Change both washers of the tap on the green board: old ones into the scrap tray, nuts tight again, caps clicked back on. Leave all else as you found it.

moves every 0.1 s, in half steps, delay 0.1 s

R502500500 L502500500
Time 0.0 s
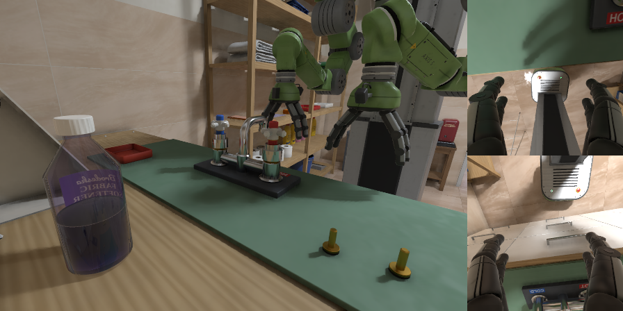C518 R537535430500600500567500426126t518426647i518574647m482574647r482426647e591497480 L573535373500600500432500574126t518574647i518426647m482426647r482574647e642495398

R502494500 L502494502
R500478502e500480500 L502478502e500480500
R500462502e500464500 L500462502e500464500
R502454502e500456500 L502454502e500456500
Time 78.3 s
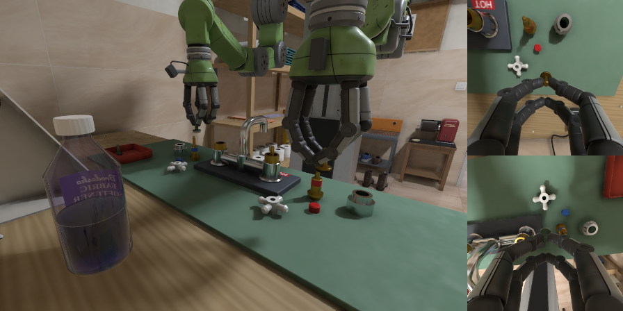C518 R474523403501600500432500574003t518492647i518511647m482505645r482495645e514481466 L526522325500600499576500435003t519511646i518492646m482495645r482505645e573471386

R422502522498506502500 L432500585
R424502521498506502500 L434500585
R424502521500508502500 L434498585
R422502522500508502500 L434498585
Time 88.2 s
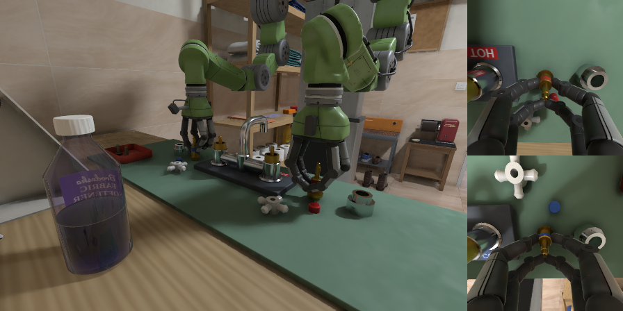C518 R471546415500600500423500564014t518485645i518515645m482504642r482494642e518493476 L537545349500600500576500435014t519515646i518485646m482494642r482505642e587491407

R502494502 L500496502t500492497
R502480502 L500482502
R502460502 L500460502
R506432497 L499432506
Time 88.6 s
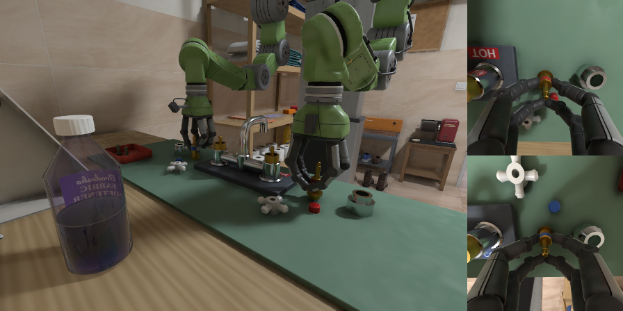C518 R471543415500600500423500564014t518486646i518515646m482504642r482494643e518492476 L536543349500600500576500435015t518515646i518484646m482493643r482506643e587490407

R513410492 L492410513t500490496i500514495m500506498r500495498
R533410476 L471410530t500488495i500517493m500509496r500492496
R555428459 L449428546t500486494i500520491m500511494r500489494
R570456445 L433456559t500484493i500522490m500513493r500486493
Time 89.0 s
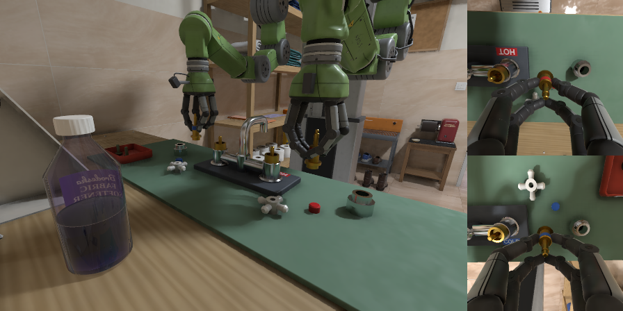C518 R477525411500600500423500564014t518486646i518515646m482504642r482494643e518483472 L532525353500600499576500435015t518515646i518484646m482494643r482506643e583482407

R575482440 L427482561t500483492i500525488m500516492r500484492
R563498452 L442496551t500481491i499528486m500518490r500482490
R541500469 L464498535
R521498487 L484498518i499527486
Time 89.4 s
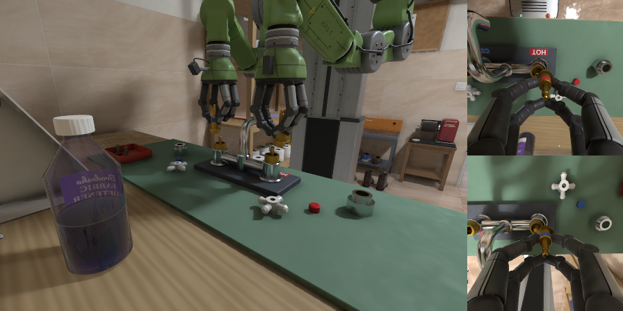C518 R490522399500600500423500564014t518486646i518515646m482504642r482494643e520482467 L518522364501600500576499435014t518515646i518485646m482495643r482505643e577481409

Li499527486
hold
R502498502
hold
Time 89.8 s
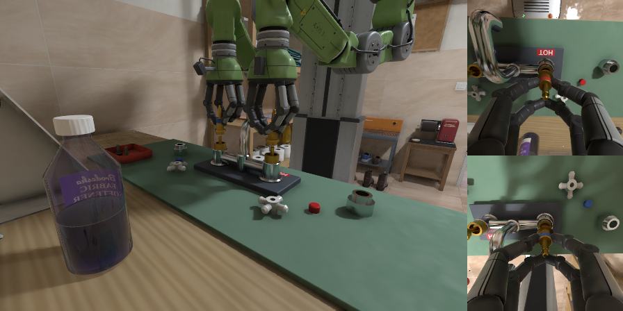C518 R492522399500600500423500564014t518486646i518515646m482504642r482494643e520482467 L517522366500600500576500435014t518515646i518485646m482495643r482505643e577481409

hold
R500498500 L500500500
R500498500 L500500500
R500498502
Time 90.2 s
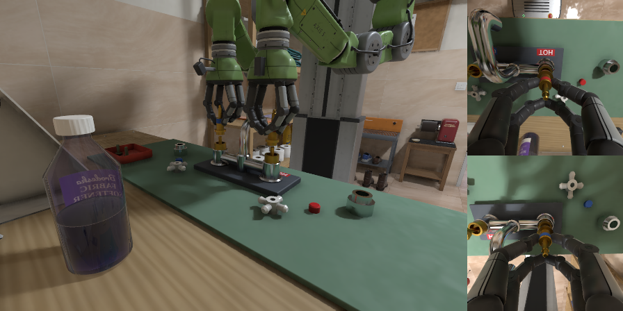C518 R492522398500600500423500564014t518486646i518515646m482504642r482494643e520482467 L516522366500600500576500435014t518515646i518485646m482495643r482505643e577481409

hold
hold
L502498502
R502502500 L504502502i499527487
R502508500500500502500 L504506502500498500500i499527487
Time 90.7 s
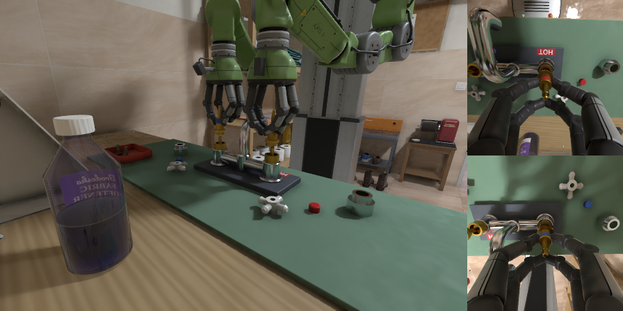C518 R492522398500600500423500564014t518486646i518515646m482504642r482494643e520482466 L516522365500600500576500435014t518515646i518485646m482495643r482505643e577481408

R502510500 L504508502i499527487
R502510502 L502510504i499527487
R502508502 L502510504i499527487
R502510504 L500508502i499527487
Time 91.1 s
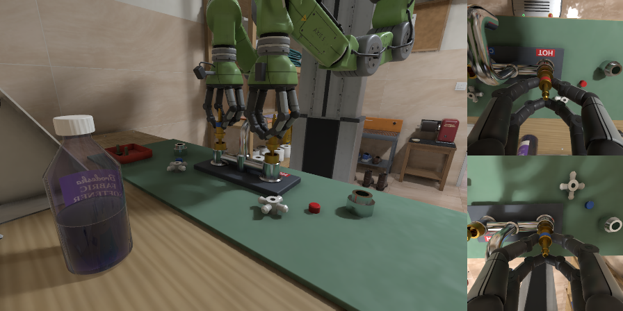C518 R492525398500600500423500564014t518486646i518515646m482504642r482494643e520484466 L517525366500600500577500436014t518515646i518485646m482495643r482505643e577483409

R500508502 L502508502i498527487
R500508502 L502508502i498527487
R502506502 L502506502i498527487
R502506502 L500504502i498527487
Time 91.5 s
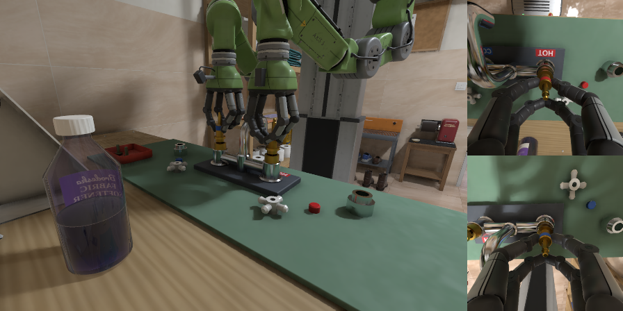C518 R492527398500600500423500564014t518486646i518515646m482504642r482494643e520485467 L517527366500600500577500436014t518515646i518485646m482495643r482505643e578484409

R502504502 L502504502i498527487
R500504502 L502504502i498527487
R500506502 L502506502i498527487
R502506502 L500506502i498527487
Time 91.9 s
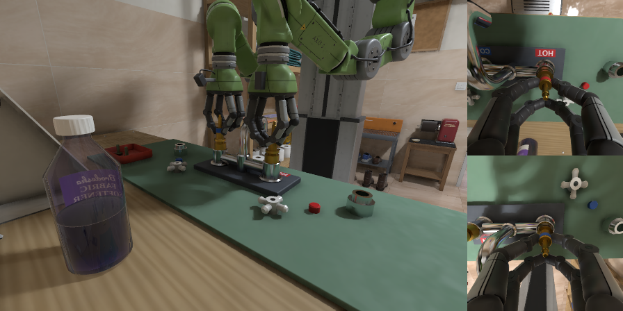C518 R492528398500600500423500564014t518486646i518515646m482504642r482494643e520486467 L517528366500600500577500436014t518515646i518485646m482495643r482505643e578485409

R502504502 L500504502i498527487
R502504502 L502504502i498527487
L502502502i498527487
Li498527487
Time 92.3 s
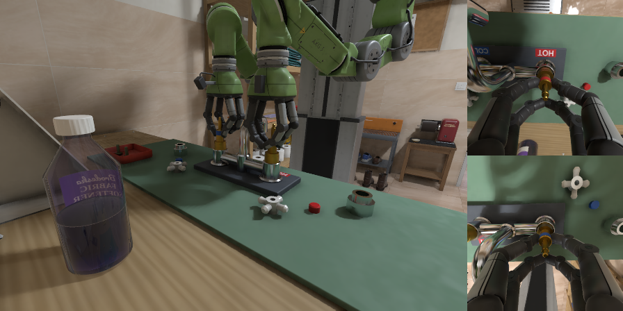C518 R492529398500600500423500564014t518486646i518515646m482504642r482494643e520487467 L517529366500600500577500436014t518515646i518485646m482495643r482505643e578486409

Li498527486
Li498527486
R500500502t500514494i500479491m500487493r500514493 L502500502t500486494i498521491m500513493r500486493
R500500502500502500500t500505498i500492498m500495498r500505498 L502500502500502500500t500495498i499507498m500505498r500495498
Rt500499500i500501500m500501500r500499500 Lt500501500i500499500m500499500r500501500
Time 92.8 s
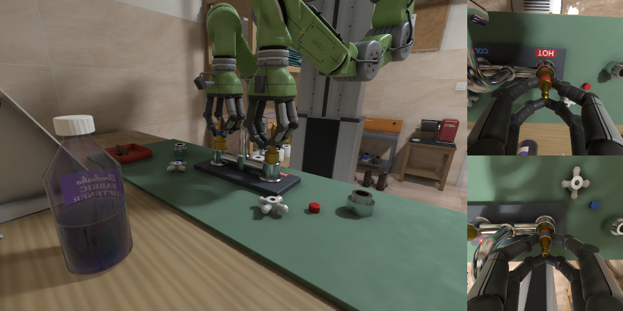C518 R492530398500600500424500564014t518486646i518515646m482504642r482494643e520487467 L517529366500600500577500436014t518515646i518485646m482495643r482505643e578486409

R502500502500502500500t500499500i500501500m500501500r500499500 L502500502500502500500t500501500i500499500m500499500r500501500
Rt500499500i500502500m500502500r500499500 Lt500502500i500499500m500499500r500502500
Rt500498500i500502500m500502500r500498500 Lt500502500i500499500m500498500r500502500
R500496502t500497500i500503500m500503500r500497500 L500496502t500504500i500497500m500496500r500503500
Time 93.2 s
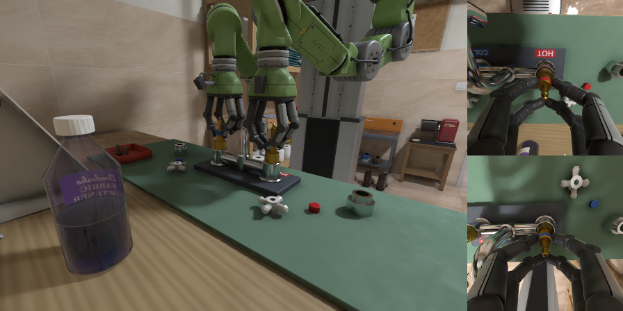C518 R492530398500600500424500565019t518483646i518518646m482507643r482491643e520487467 L517530366500600500576500435019t518517646i518482647m482492643r482508643e578486409

R500482502 L500482502t500503500i500496500m500497500r500503500
R502462502m500508502r500494501 L502464502t500501500i500498500m500495501r500505501
R502438502t500493500i500507500m500515503r500487502 L502438502t500505500i500493500m500487502r500513502
R500424504t500491500i500508500m500517503r500485502 L504422500500496500500t500508500i500492500m500484502r500516502
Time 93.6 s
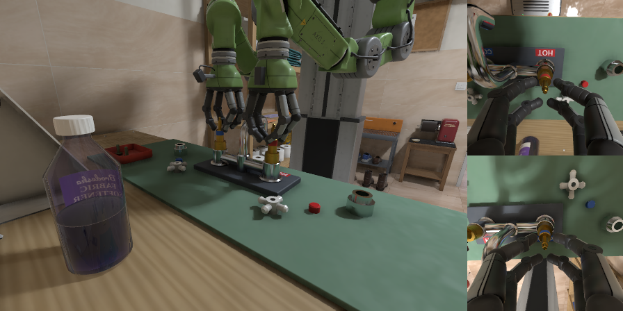C518 R492522398500600500424500565026t518479646i518521646m482514644r482485644e520482466 L517522366500600500576500435026t518521646i518478647m482486644r482514644e577481409

R488438514500502500500m500513502r500487502 L515438492500486500500i500493500m500486502r500514502
R473464525500506500500m500508501 L532464482500476500500
R449486541502508500500 L556486465500472500500m500496501
R428498555502506500500 L577498450500470500500
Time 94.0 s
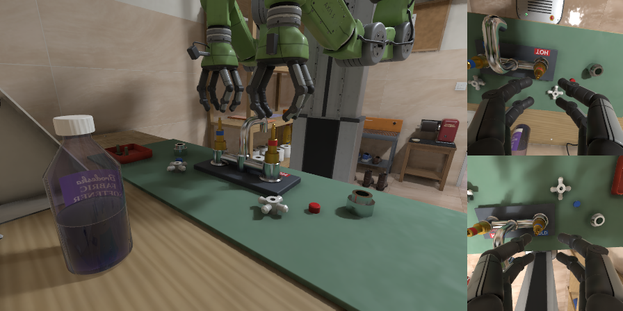C518 R487513402500600500426500567040t518472646i518528646m482527646r482473646e519476467 L522513362499600500583500445040t518528646i518472647m482473646r482527646e578476408

R419504564500506500500 L586504445500470498500t500501500
R417504564500506500500 L588504443500470498500
R417510564500506502500 L588510443500470498500
R421522562500506502500 L586522445500472498500
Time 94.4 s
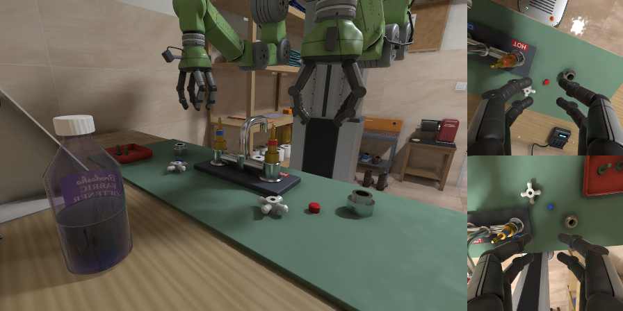C518 R467514417500600499430501571040t518472646i518528646m482528646r482472646e514476473 L543514348499600500595501468041t518529646i518471647m482472646r482528646e588478405

R434546554502506502500 L573548455500472498500e528514495
R449570542502506502500e489520505 L554572465500470500500e522526501
R469588524500508502500 L532588480498470500500
R487592510498508502500 L515590492498472498500
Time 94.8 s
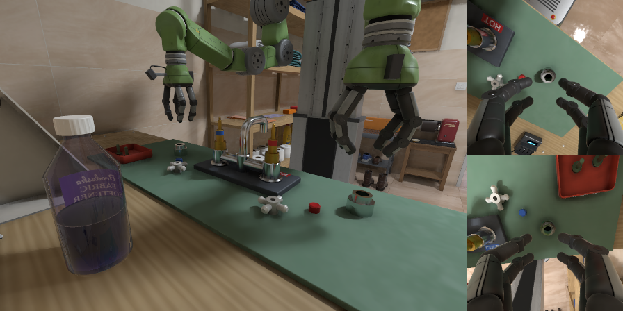C518 R455529426501600500434500575040t518472646i518528646m482528646r482472646e511481476 L555529340500600501600500490041t518529646i518471647m482472646r482528646e593485405

R498574504498506502500e504552503 L504572500498472498500e502528504
R502548502500506502500 L500548502498472500500
R504522502 L500522504498482502500
hold
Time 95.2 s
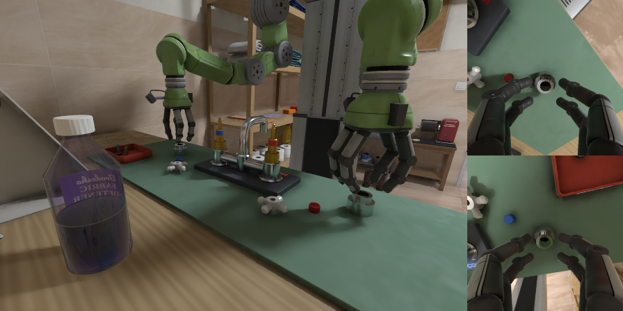C518 R454540426500600500437500577040t518472646i518528646m482528646r482472646e512489476 L556540340500600500600500509041t518529646i518471647m482472646r482528646e594490406

hold
hold
R502510500 L500510502
R500522500 L500520502
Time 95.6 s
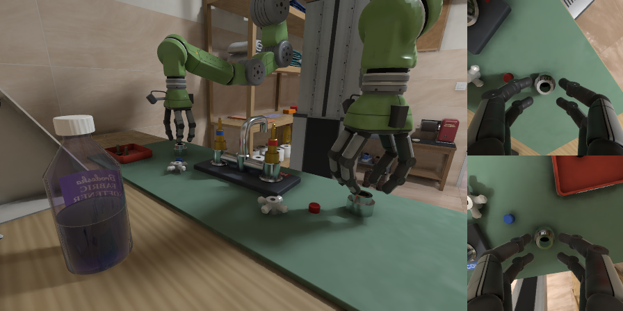C518 R455541426500600500437500577040t518472646i518528646m482528646r482472646e512489476 L556541340500600500600500509041t518529646i518471647m482472646r482528646e594490406

R500532500 L502532502
R500536500t500501500i500498500m500498500r500502500 L502536502t500498500i500503500m500502500r500498500
R502530502t500507500i500492500m500492500r500508500 L502530502t500492500i500508500m500508500r500492500
R502518502t500511500i500489500m500489500r500511500 L502518502t500489500i500511500m500511500r500489500
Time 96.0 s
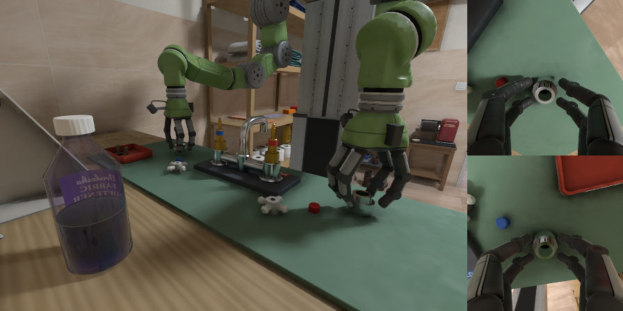C518 R454548426500600501437500577039t518472646i518527646m482527646r482473646e512491476 L556548340500600500600500509039t518528646i518473647m482473646r482527646e594493407

R502508502t500502500i500496499m500496499r500503499 L502508502t500497500i500506499m500506499r500495499
Rt500510497i500484495m500484495r500516495 Lt500489496i500518494m500518494r500483494
Rt500519492i500471487m500471487r500529487 Lt500480491i500531485m500530485r500471486
Rt500522490i500468485m500469485r500532485 Lt500474487i500536480m500536480r500463480
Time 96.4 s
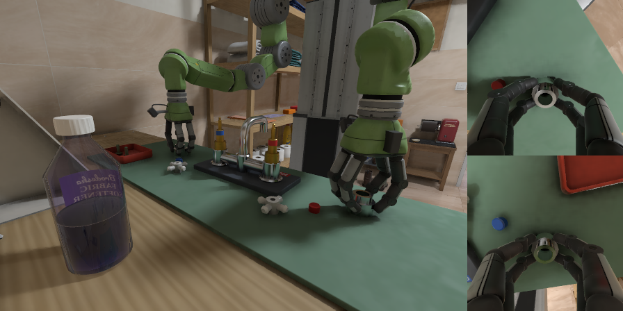C518 R455550426500600500437500577023t519480646i518519645m482518645r482481645e512493477 L556550340500600500600500509022t519520645i518482646m482482645r482519645e594494407

Rt500516493i500475489m500476489r500525489 Lm500534481
Rm500478490 Lt499477489i500533482
hold
Lm500533482
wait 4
R502496504
hold
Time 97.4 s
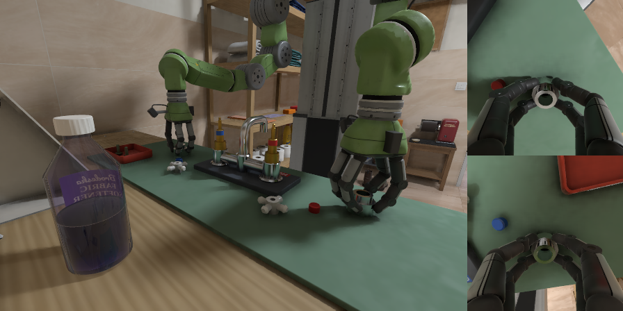C518 R455550426500600500437500577021t520481645i518519645m482517645r482481645e513493477 L556550340500600500600500509020t520518645i518482645m482483645r482519645e594494407

R502498502 L500496504
hold
R500490502500496500500 L502488502500494498500
R500472502498490500500 L502472502500484498500
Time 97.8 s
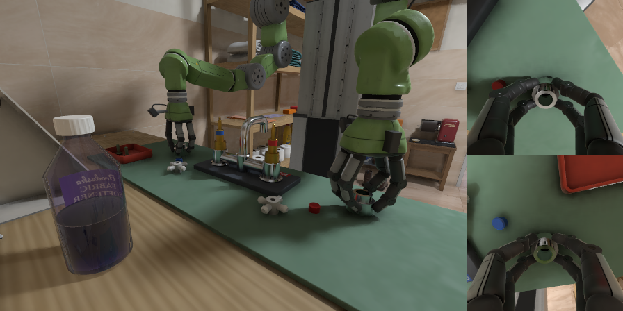C518 R455549426500600500436500577021t520481645i518519645m482517645r482481645e513492477 L556549340500600500600500509020t520518645i518482645m482483645r482519645e594494407

R502446502498484500500 L500446500500478500500e495492493
R502416502500482500500t498517493i501474488m501476489r501526488 L500416502500474500500
R504396500502484500500t498520491i501470485m501472486r501530485 L500396504500474500500
R510392497502484500500t498522490i501467483m501469484r501533483 L495392507500474500500
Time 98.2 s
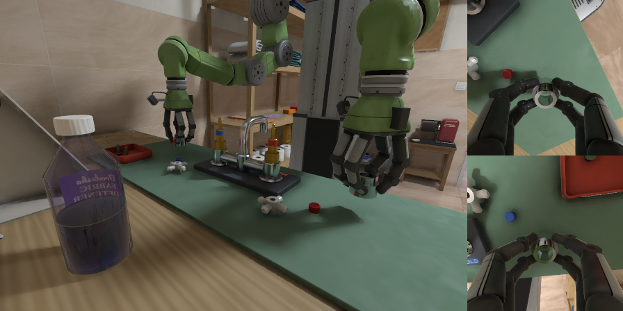C518 R455535426499600499428500569021t519481645i518519645m482517645r482482645e512485476 L556535340500600500596500526020t520518645i518482645m482483645r482519645e593489406

R522398483500482500500t499523489i501466481m501467482r501535481e495468493 L480398519500474500500e487436492
R540414465500482498500i501466481m501467482r501535481 L458414535502474500500t498478490i501534482m501533482r501464480
R558438447502484498500i501466481m501467482r501534481 L438440552502474500500i501534482m501533482r501464480
R573468435502484500500 L425470564502474500500i501534482m501533482r501464480
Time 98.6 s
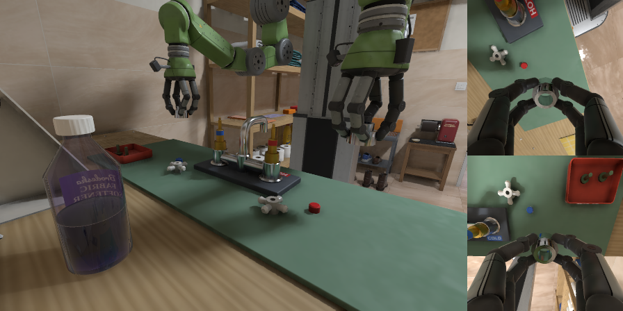C518 R461515420499600499419500559021t520482645i518518645m482517645r482482645e513476473 L549515346500600499589500545020t520518645i518482645m482483645r482519645e590478406

R582486428500484500500i501466481m501468482r501534481 L418488568500474500500i501534482m501533483r501465481
R584496427500484498500i501466481m501468482r501534481 L416496569500474500500i501534482m501533483r501465481
R580498432500482498500i501466481m501468482r501534481e514492470 L419498566500474502500i502533482m502533483r502465481
R575498436498482498500i501466482m501468483r501534481e514492468 L425500564502474502500i502533482m502533483r502465481
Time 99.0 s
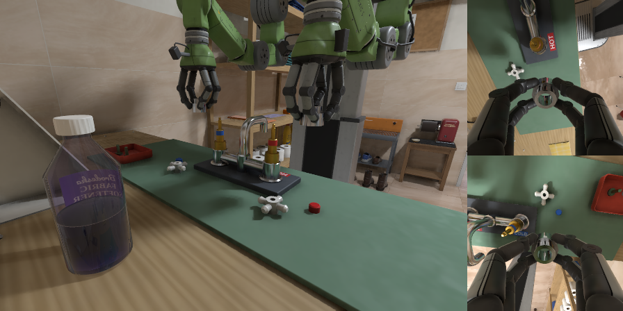C518 R478513404499600501413499549021t520482645i518518645m482517645r482482645e516475467 L531513360501600499578500562020t520518645i518482645m482483645r482519645e583478409

R558504451498484498500i501466482m501468483r501534481 L444504551502474502500i502533482m502533482r502465480
R535514472498484500500i501466482m501468483r501534481 L468512532500474502500i502534482m502533482r502464480
R515530490498484500500t498523489i501466482m501468483r501534481 L486528516500474502500i502534482m502533482r502465480
R508548499500482498500i502466482m502468483r502534481e503518506 L497548506500476502500i502534482m502533483r502465481
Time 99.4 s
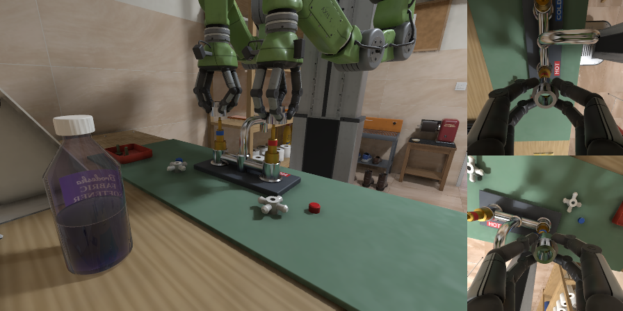C518 R489515395499600500407499537021t520482645i518518645m482517645r482482645e518476463 L520515369500600500564500577020t520518645i518482645m482483645r482519645e579482410

R502554502500482498500i502466481m502468483r502534481 L500554502500476500500i502534482m502533483r502465481
R500546502498484500500i502466481m502468483r502534481 L502546500500474500500i502534482m502533483r502465481
R500528500498488500500i502466481m502468483r502534481 L502528500500480502500i502534482m502533482r502465480
Ri502466482m502468483r502534481 Li502534482m502533482r502465480
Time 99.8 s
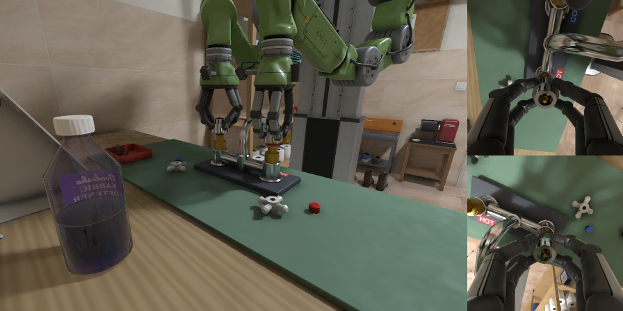C518 R489526395500600500403500525021t519482645i518518645m482517645r482482645e519480464 L519526369501600500549499587020t520518645i518482645m482483645r482519645e579491410

Ri502466482m502468483r502534482 L502500504498498500500i502534482m502533482r502465480
Ri502466482m502468483r502534482 Li502534482m502533482r502465480
Ri502466481m502468483r502534481 Li502534482m502533482r502465480
Ri502466481m502468483r502534481 Li502534482m502533482r502465480
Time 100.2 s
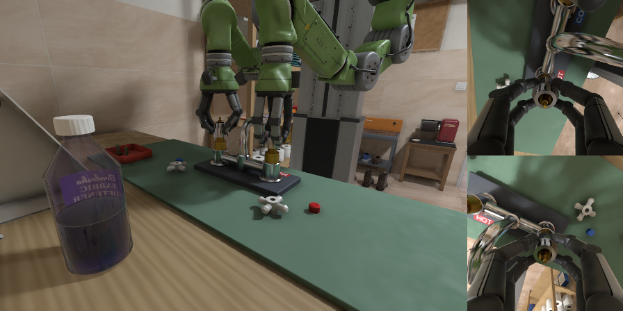C518 R489527395500600500403500524021t519482645i518518645m482517645r482482645e519481464 L520527369500600500547500588020t520518645i518482645m482483645r482518645e579492411

R500502502i502466481m502468483r502534481 L500500500i502534482m502533482r502465480
R500506502i502466481m502468483r502534481 L502504500i502534482m502533482r502465480
R500508502i502466481m502468483r502534481 L502508500i502534482m502533482r502465480
R502508502i502466481m502468483r502534481 L502508500i503534482m503533482r502465480
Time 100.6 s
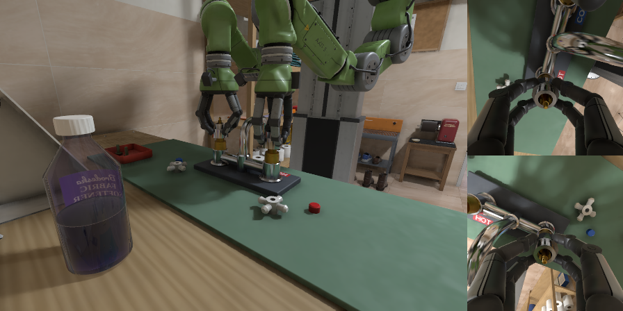C518 R489528395500600500403500524021t519482645i518518645m482517645r482482645e519481465 L520528369500600500547500588020t520518645i518482645m482483645r482519645e579493410

R502508502i502466481m502468483r502534481 L502508502i503534482m503533482r503465480e500500500
R500508502i502466481m502468483r502534481 L502508502i503533482m503533482r503465480e502498502
R500508504i502466481m502468483r502534481 L502508502i503534482m503533482r503465480e500500500
R502508504i502466481m502468483r502534481 L502508502i503534482m503533482r503465480e500502500
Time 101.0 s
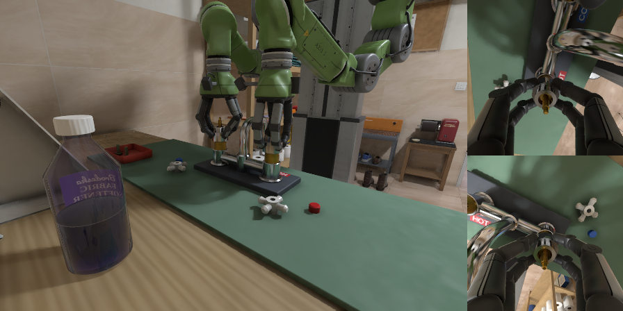C518 R489530395500600500403500524021t519482645i518518645m482517645r482482645e519482465 L520530369501600500547500588020t520518645i518482645m482483645r482518645e579493411

R502508502i502466481m502468483r502534481 L500508502i503534482m503533482r503465480e500502500
R502508500i502466481m502468483r502534481 L500508502i503534482m503533482r503465480e502502500
R502506502i502466481m502468483r502534481 L502506502t498478490i503533482m503533482r503465480
Ri502466481m502468483r502534481 L502502502i503533482m503533482r503465480
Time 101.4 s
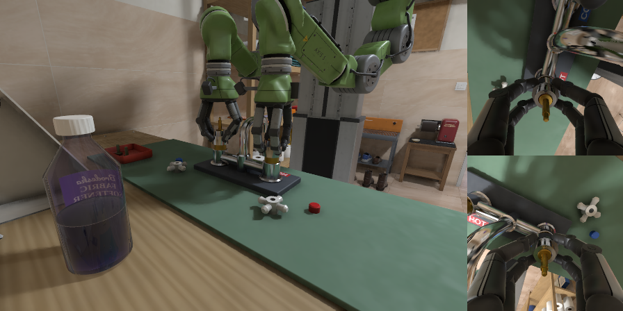C518 R489532395500600500403500524021t519482645i518518645m482517645r482482645e519483465 L519533369500600500547500588020t520518645i518482645m482483645r482519645e580493411

Ri502466482m503468483r502534481 Li503533482m503533482r503465480
Ri503466481m503468483r503534481 Li503533482m503533482r503465480
Ri503466481m503468483r503534481 Li503533482m503533482r503465480
R502498502500526500500i503466481m503468483r503534481 L502498502500526500500i503533482m503533482r503465480
R502500502500574500500i503466481m503468483r503534481 L502498502500574500500i503533482m503533482r503465480
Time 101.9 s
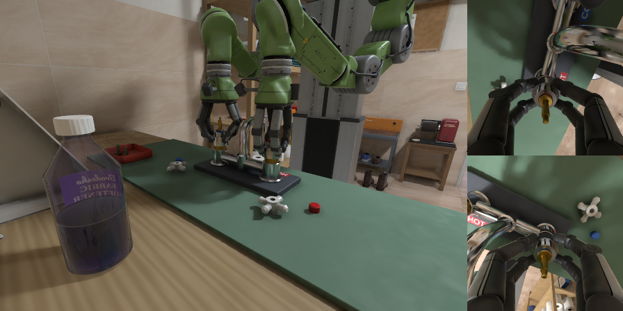C518 R489533395500600500405500531021t519482645i518518645m482517645r482482645e519484465 L520533369500600500554500584020t520518645i518482645m482483645r482518645e580493411

R500500502498606500500i503466481m503468483r503534481 L502500502500608500500i503534482m503533482r503465480
R500498502498618500500i503466482m503468483r503534481 L502500502502618500500i503534482m503533482r503465480
R500498502500618500500i503466482m503468483r503534481 L502498502502618500500i503534482m503533482r503465480
R500500500500618500500i503466482m503468483r503534481 L502500502500618500500i503534482m503533482r503465480
